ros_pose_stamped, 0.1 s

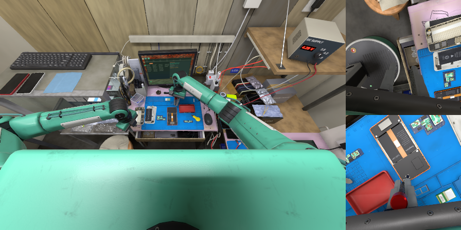R 619 -24 64, -27 9 -96, 36 93 -1, 6. L 395 237 136, 0 1 -100, 91 -42 -1, 27. Base. Head 0 60. Camera 123 2 766, 49 0 -87, 0 -100 0
right_pose: {position: {x: 0.6192, y: -0.0238, z: 0.0640}, orientation: {x: -0.181, y: -0.973, z: -0.021, w: 0.142}}
right_gripper: {position: 0.0060}
left_pose: {position: {x: 0.3953, y: 0.2370, z: 0.1360}, orientation: {x: -0.842, y: -0.540, z: -0.001, w: 0.003}}
left_gripper: {position: 0.0268}
base: {forward: 0.0000, left: 0.0000, turn_left: 0.000}
head: {pan: -0.001, tilt: 1.049}

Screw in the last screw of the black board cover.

right_pose: {position: {x: 0.6192, y: -0.0221, z: 0.0641}, orientation: {x: 0.065, y: -0.987, z: 0.011, w: 0.144}}
right_gripper: {position: 0.0000}
left_pose: {position: {x: 0.3949, y: 0.2369, z: 0.1358}, orientation: {x: -0.842, y: -0.540, z: 0.000, w: 0.003}}
base: {forward: 0.0000, left: -0.0001, turn_left: 0.000}
